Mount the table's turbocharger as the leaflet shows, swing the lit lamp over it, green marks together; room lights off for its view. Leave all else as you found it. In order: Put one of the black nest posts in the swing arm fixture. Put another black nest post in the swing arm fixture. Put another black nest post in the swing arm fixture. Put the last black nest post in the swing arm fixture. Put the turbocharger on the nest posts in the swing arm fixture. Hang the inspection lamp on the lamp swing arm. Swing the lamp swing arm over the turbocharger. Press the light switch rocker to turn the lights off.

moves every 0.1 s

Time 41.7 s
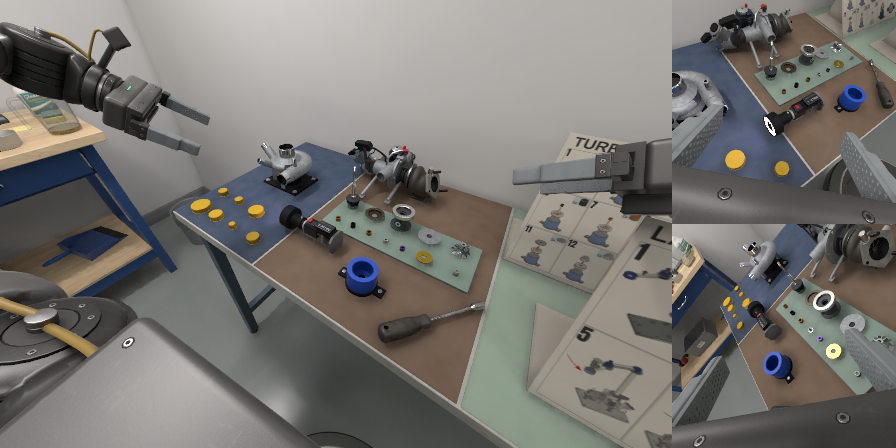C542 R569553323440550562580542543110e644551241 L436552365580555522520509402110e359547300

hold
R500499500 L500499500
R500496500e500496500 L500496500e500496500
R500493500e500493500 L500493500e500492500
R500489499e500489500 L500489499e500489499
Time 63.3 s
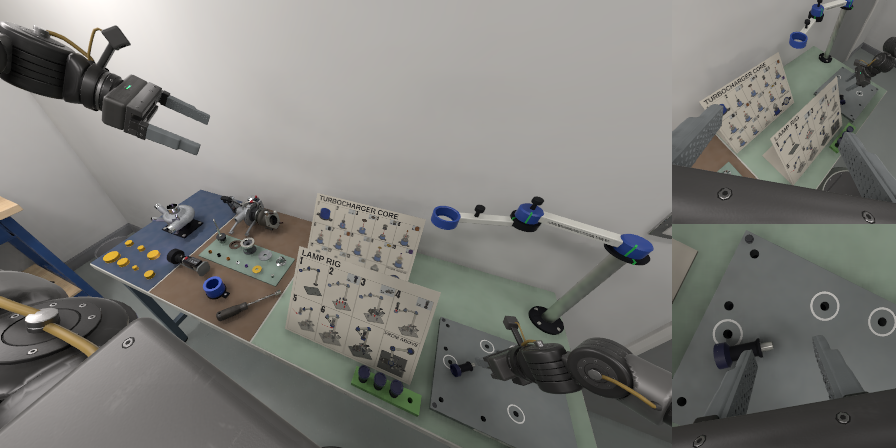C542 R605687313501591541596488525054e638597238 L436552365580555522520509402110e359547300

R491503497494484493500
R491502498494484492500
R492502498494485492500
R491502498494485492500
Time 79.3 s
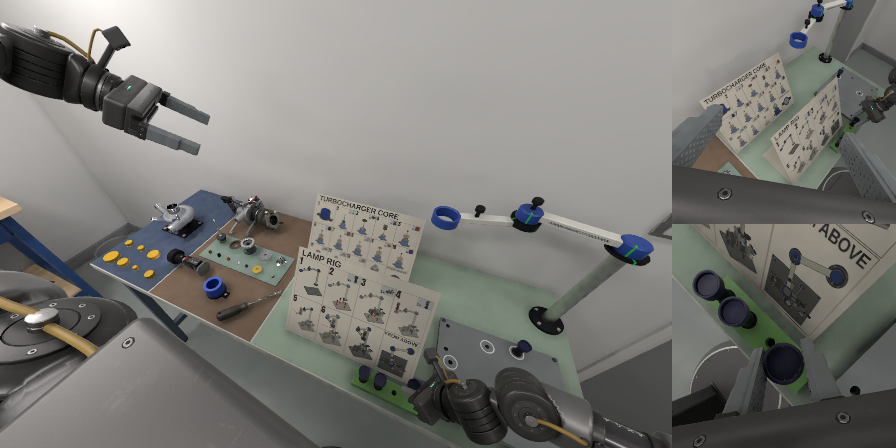C542 R550687296474588541583499555032e627612242 L436552365581555522520509402110e359547299

R552492505500507501500
R552495514500512500500
R550498521500515500500
R546501525500517500500
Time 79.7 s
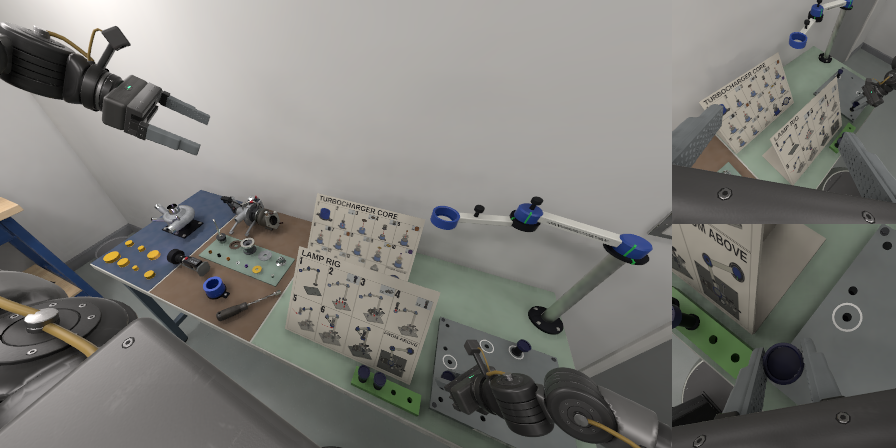C542 R572685301480587544591500541032e635605234 L436552365581555522520509402110e358547300

R545501528501518500500
R545501527501518499500
R546501527501518499500
R544502526501518500500
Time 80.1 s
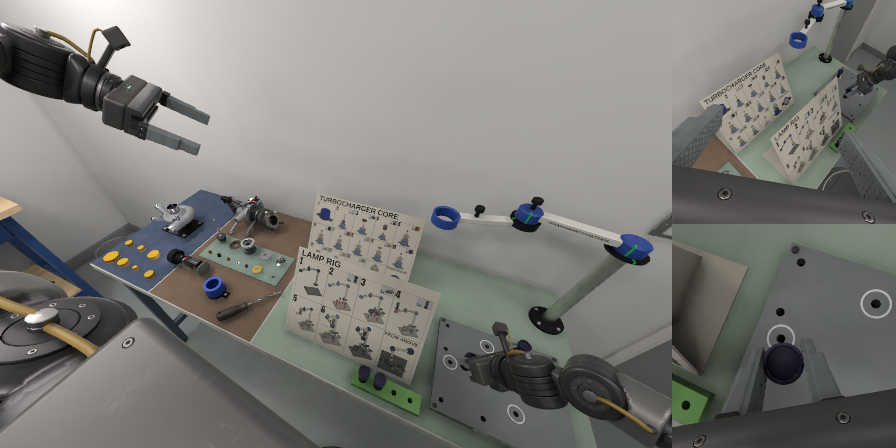C542 R592686313493587549599500516032e636603234 L436552365581555522520509402110e359547300

R544502527501518500500
R544502526500518500500e497496512
R544502526500518499500
R537504522500515499500
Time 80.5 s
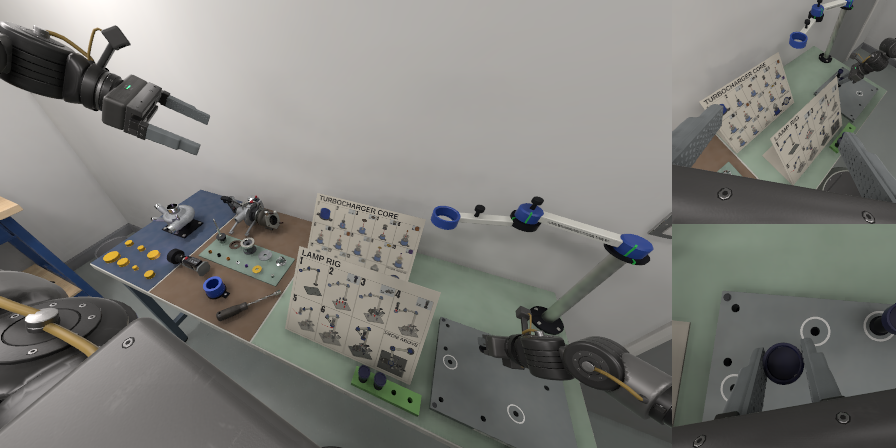C542 R611687325505587549599500489032e635602238 L436552365580555522520509402110e359547300

R530507517501512500500
R517512510501508500500
R506515503
R500510500
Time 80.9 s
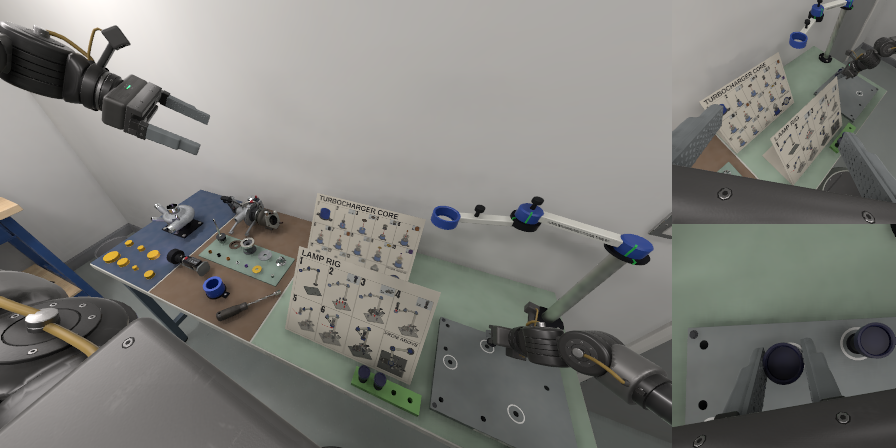C542 R619692330512587549597500476032e631604242 L436552365580555522520509402110e359547300

hold
hold
hold
R500501500
R500503500
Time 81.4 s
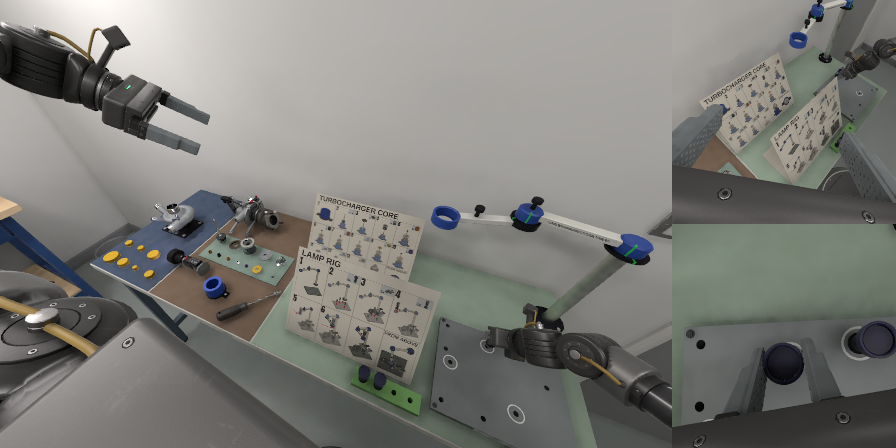C542 R619693330512587549597500477032e631605242 L436552365581555522520509402110e359547300

R500505500
R500506500
R499506499
R500506499
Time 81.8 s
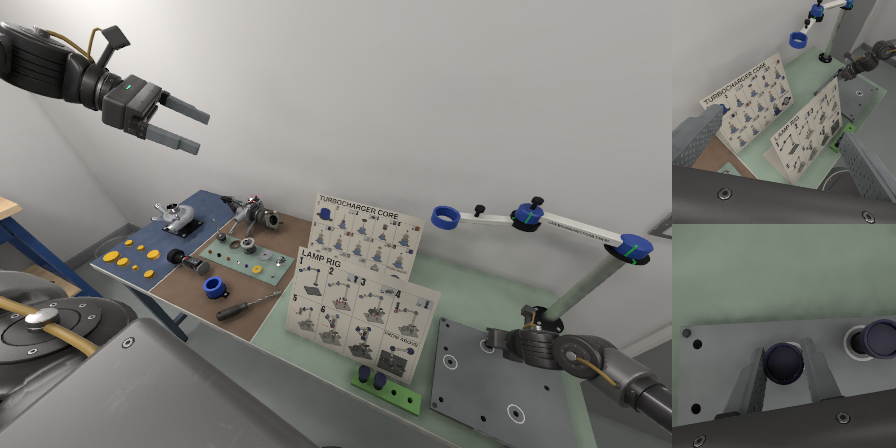C542 R619695330512587549597500477032e630606242 L436552365581555522520509402110e359547300

R500506500
R500505500
R500505500
R500505500
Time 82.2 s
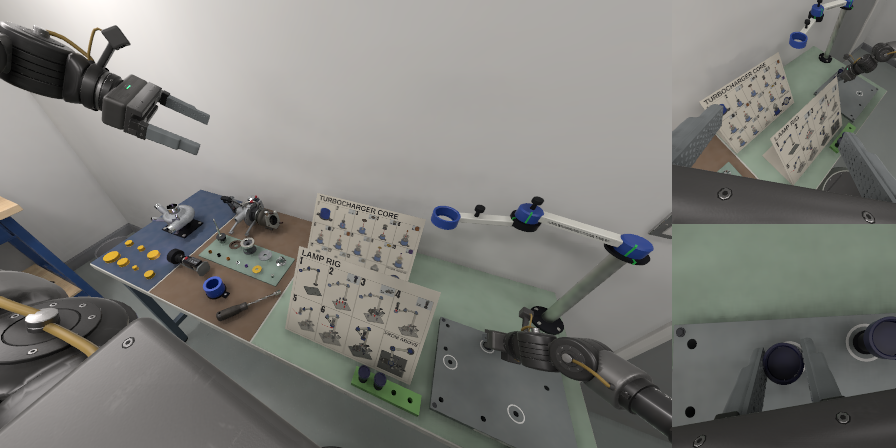C542 R619698330512587549597500477032e629607242 L436552365580555522520509402110e359547300

R500505499
R500503499
hold
hold
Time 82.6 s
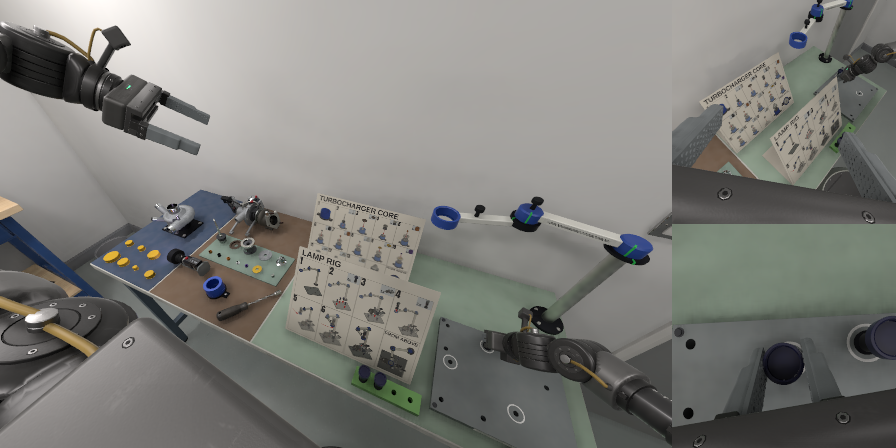C542 R619698330512586549597500477032e629608243 L436552365581555522520509402110e359547300

R501500500500500500500
hold
hold
hold
R500501500500500500522
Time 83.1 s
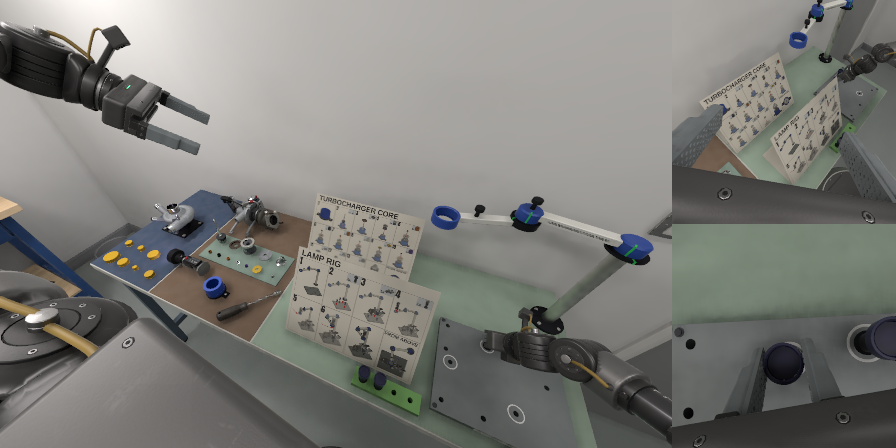C542 R619698330512586549597500477032e629608242 L436552365581555522520509402110e359547300

hold
hold
hold
hold
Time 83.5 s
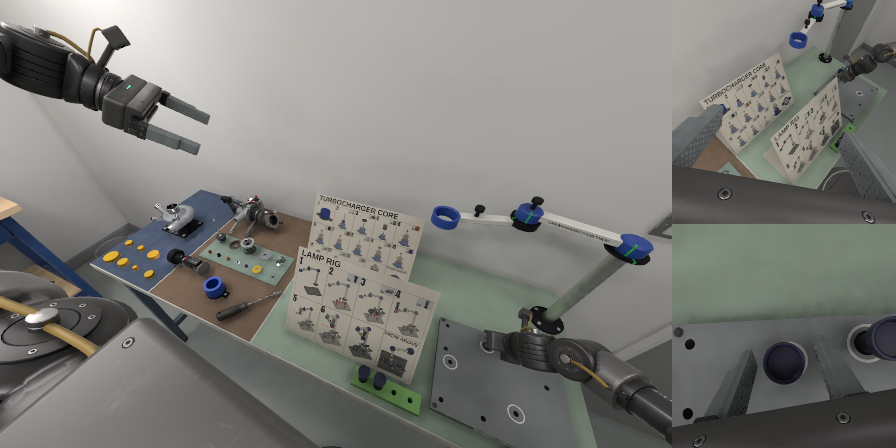C542 R619698330512586549597500477054e629608242 L436552365580555522520509402110e359547300

R500499500
R500497499
R500489497
R497480493
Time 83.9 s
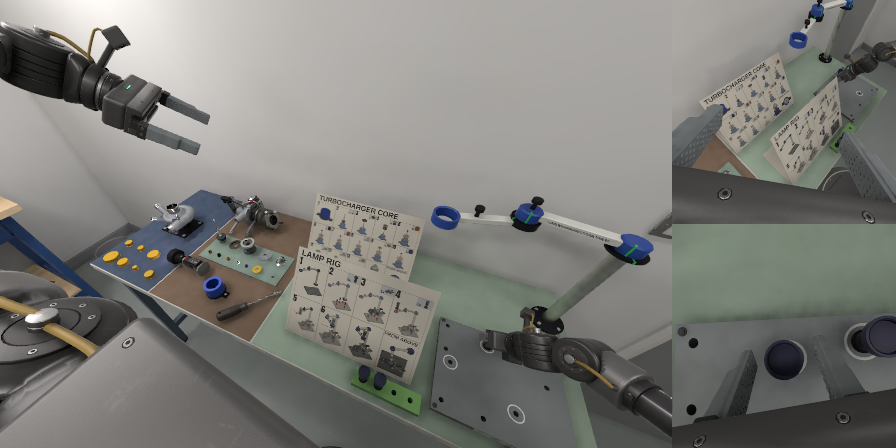C542 R619695329512586549597500477054e630607241 L436552365581555522520509402110e359547300

R487473489499497500500
R477473486499494500500
R463483484500490500500
R453494483500487500500
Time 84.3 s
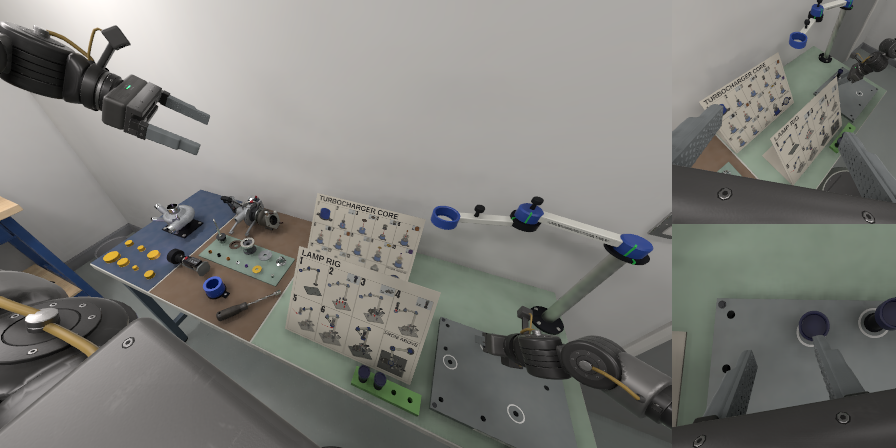C542 R610686324508587550599500485054e634603238 L436552365581555522520509402110e359547300

R448499483500485500500
R447499482500485500500
R448499481500486500500
R448498482500486500500
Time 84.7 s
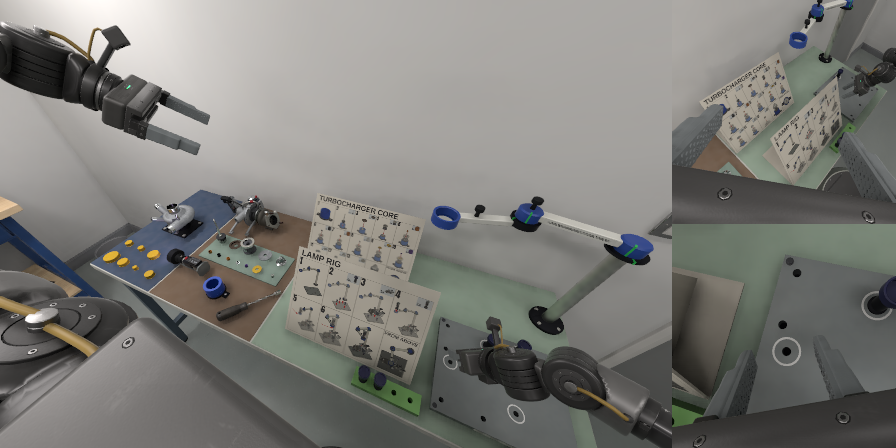C542 R584685315496586550600499509054e633606237 L436552365581555522520509402110e359547300

R448498482500485501500
R448499481499485501500
R449499482499486500500
R449499482500486500500
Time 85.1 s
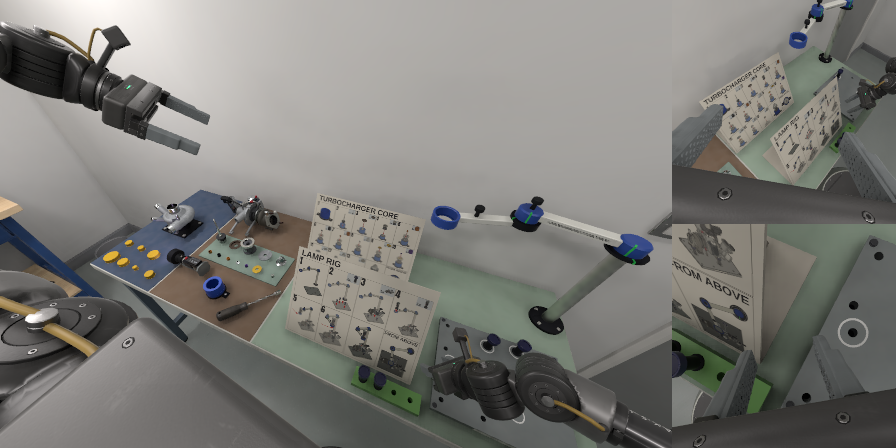C542 R562685307485587548595500530054e628610241 L436552365580555522520509402110e359547300

R448499481500486500500
R449498481500486500500e482508518
R451498481500486500500
R456498484500488500500
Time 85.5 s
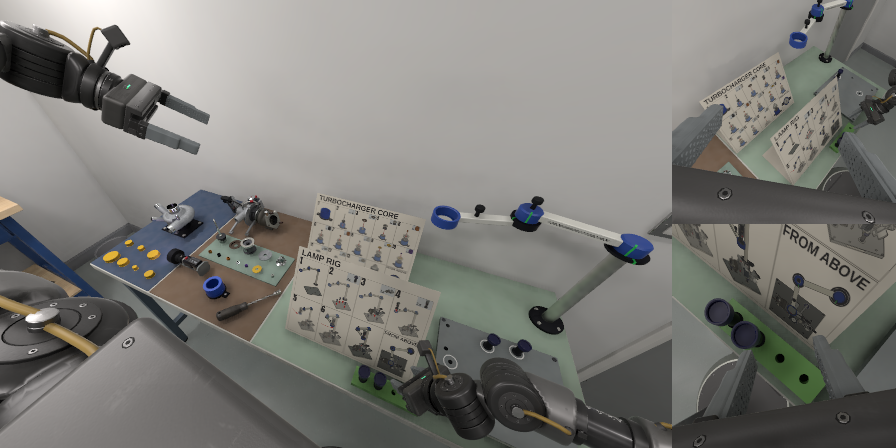C542 R540684299476587544587499549054e621613248 L436551365580555522520509402110e359547300

R466500488499490501500
R479500492500494501500
R491500496500497500500
hold
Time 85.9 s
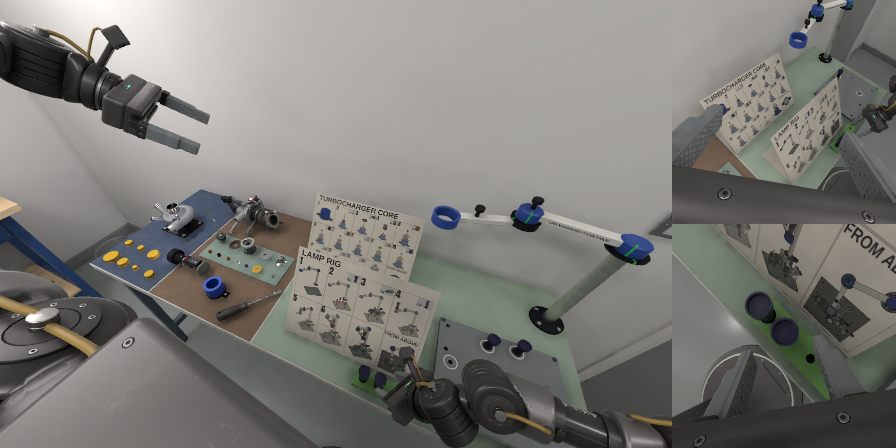C542 R532684296472587542583500556054e615616252 L436551365581555522520509402110e359547300

hold
hold
R497509504
R493519509
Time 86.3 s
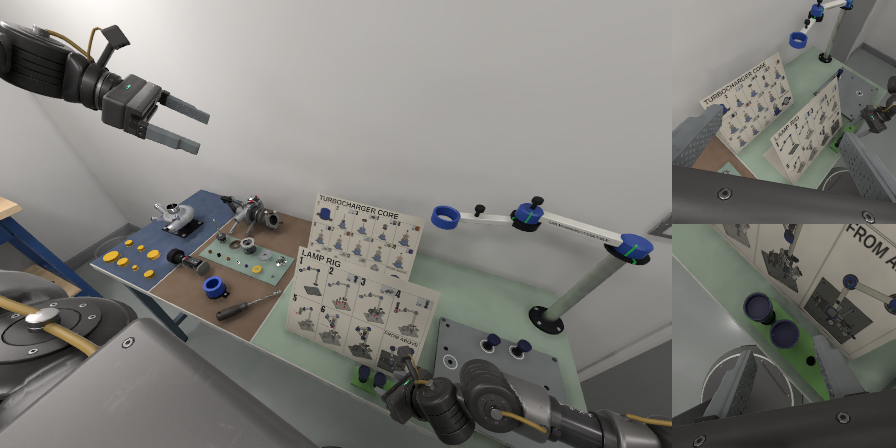C542 R532687298472587541583500556054e615616252 L436551365581555522520509402110e359547300

R492525512
R492526512
R493522510
R495515507
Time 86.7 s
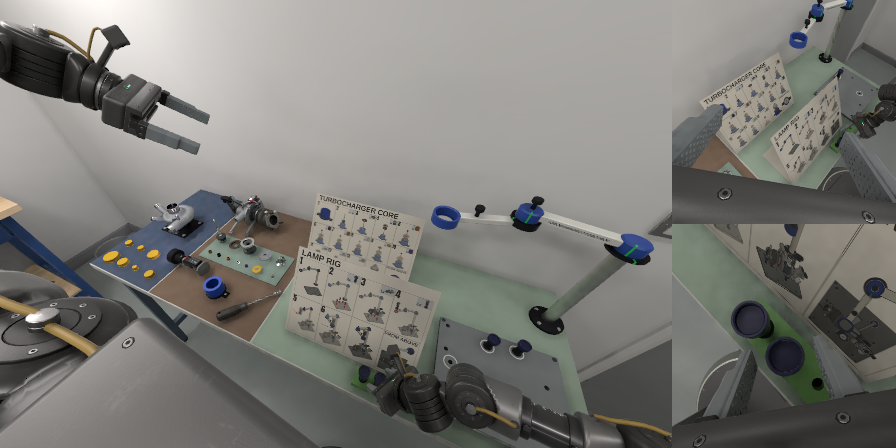C542 R528697302472587541583500556054e609622252 L436551365580555522520509402110e359547300

R497507504
hold
hold
R501500500500500500464
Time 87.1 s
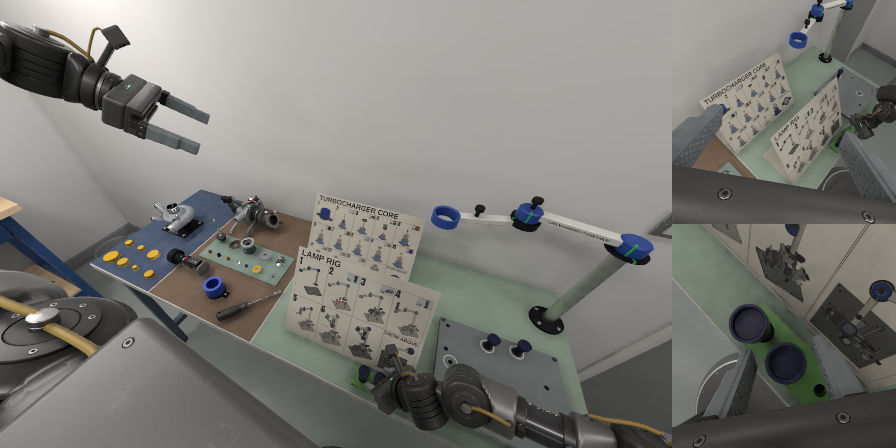C542 R528698303472587541583500556054e608622252 L436551365581555522520509402110e359547300

hold
hold
hold
hold
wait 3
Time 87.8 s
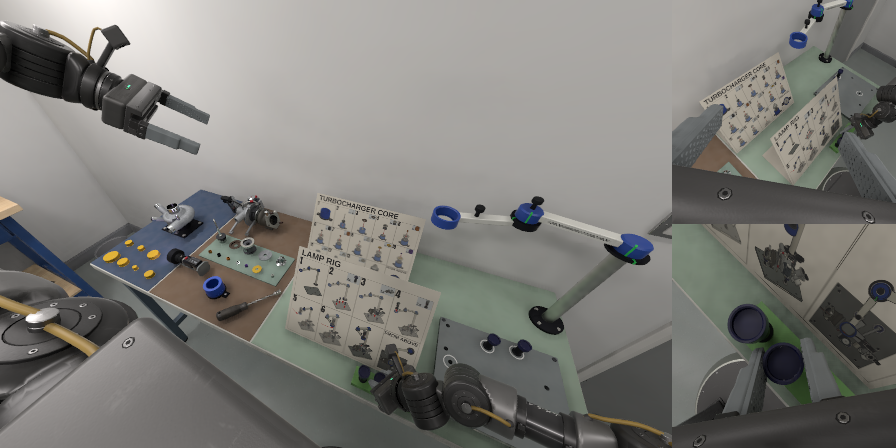C542 R528698303472587541583500556032e608622252 L436551365581555522520509402110e359547300

R500490499
R501481499
R509479497
R519483495
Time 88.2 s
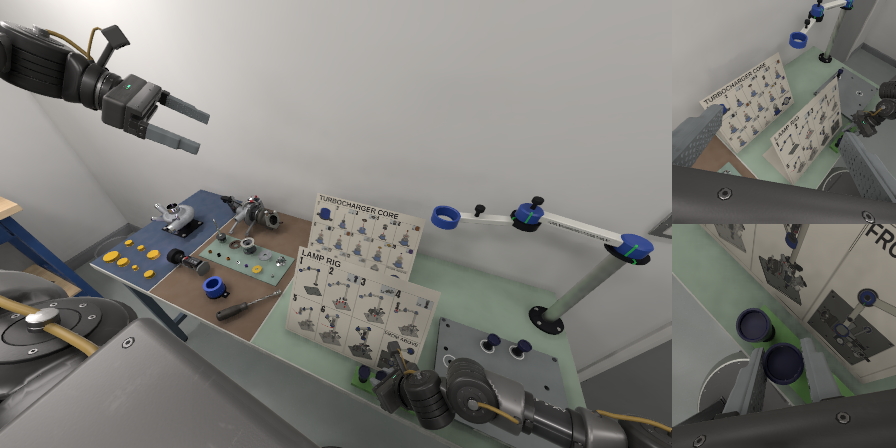C542 R528693303472587542583500556032e610620253 L436551365581555522520509402110e359547300

R533487491
R546489487
R553491485500502500500
R555492486500505500500
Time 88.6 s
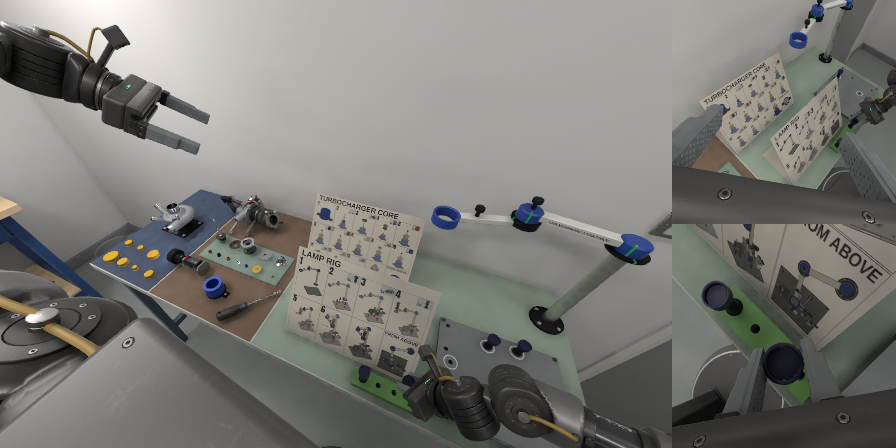C542 R544687298473587542583500556032e625613243 L436551365581555522520509402110e359547300

R555493488500509501500
R555495490500513500500e528483463
R551498492500517500500e522486467
R546500493500518500500
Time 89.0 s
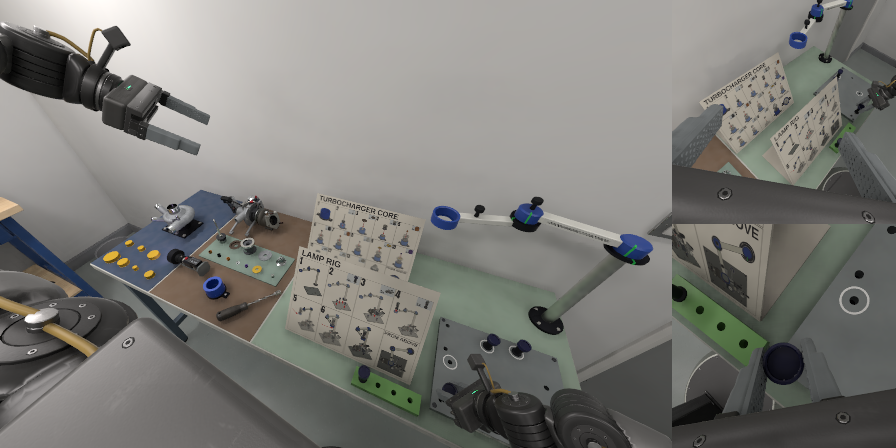C542 R570685293481587546592500539032e637606228 L436552365581555522520509402110e359547300

R543502494500519500500
R540502495500519500500
R539502496500519499500
R538502496500519499500
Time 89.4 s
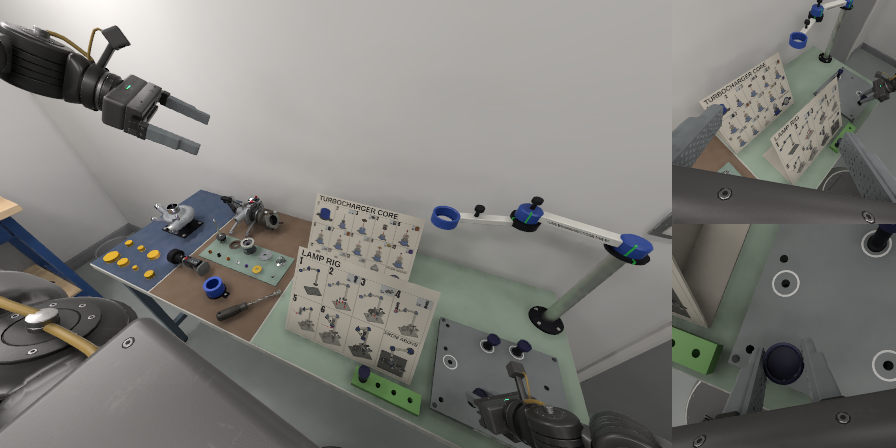C542 R588685291494587549599500511032e641604217 L436552365581555522520509402110e359547300

R539502495500519500500
R539501495500519500500
R539501495500519500500
R538503494500519499500
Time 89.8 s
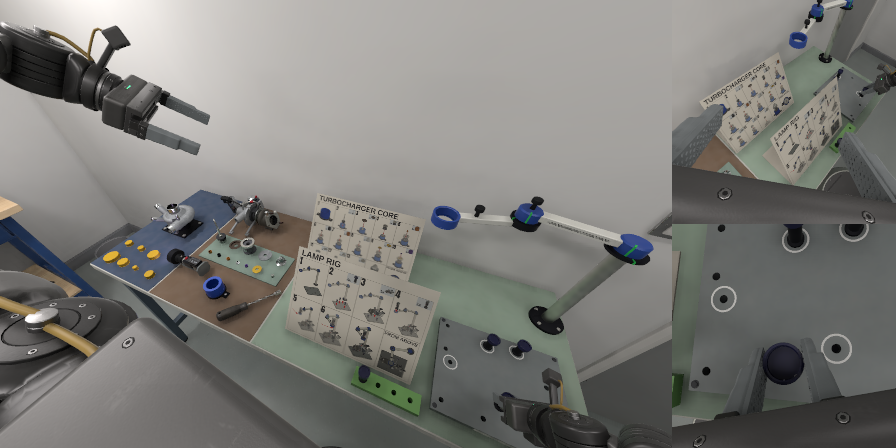C542 R605686289508587549598500483032e643602211 L436552365581555522520509402110e359547300

R536505495500518499500
R533507495500516500500e502497495
R521512497500510500500
R508515499
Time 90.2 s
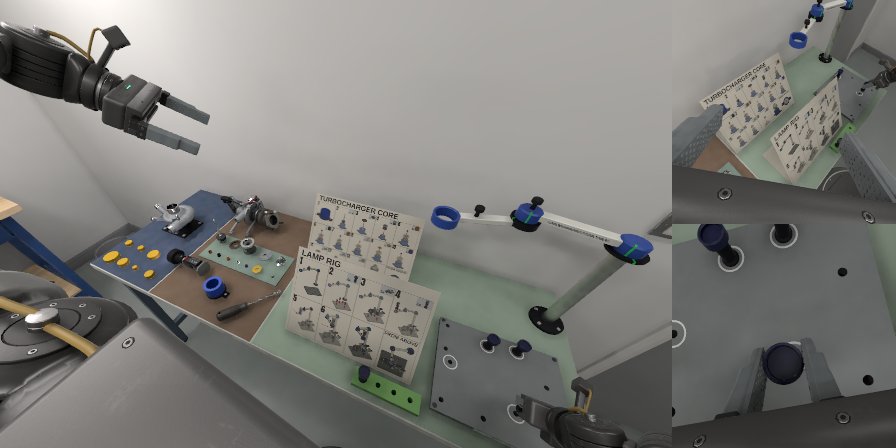C542 R618690287519587546592500461032e644601208 L436552365581555522520509402110e359547300

R501511499500501500500
hold
hold
hold
R500501500
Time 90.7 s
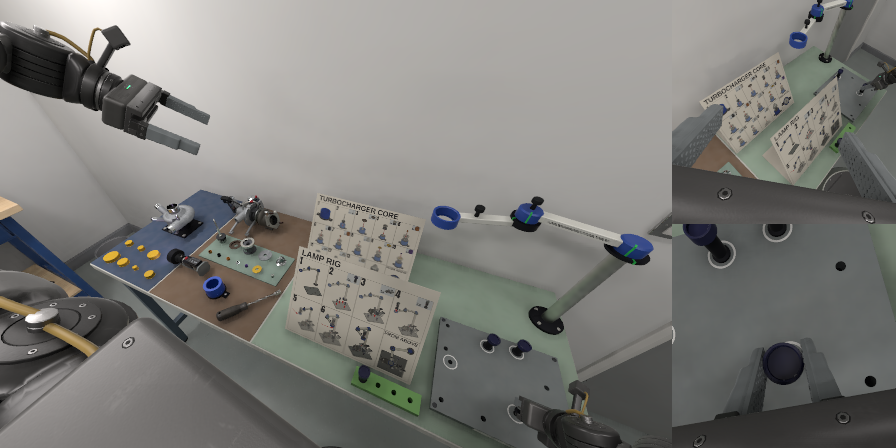C542 R619693287520587546592500461032e643603208 L436552365581555522520509402110e359547300

R500503501
R500505501
R500506500
R500506500
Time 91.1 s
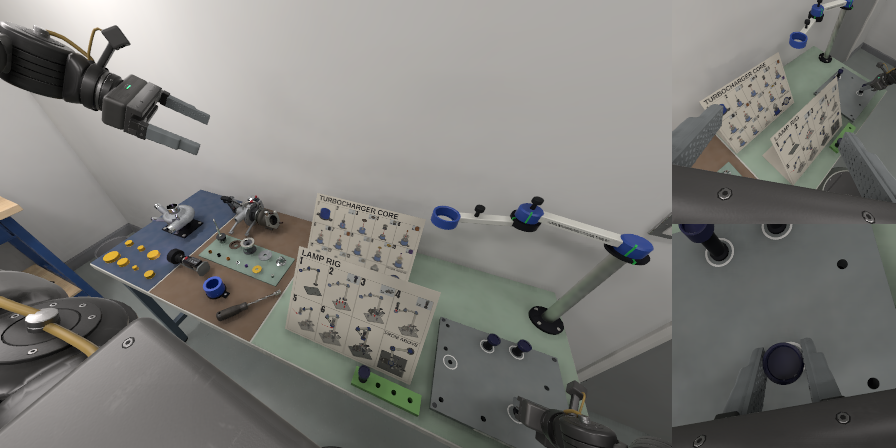C542 R619695287520587546592500460032e643604208 L436552365581555522520509402110e359547300

R499505500
R499505500
R500505500
R500506500
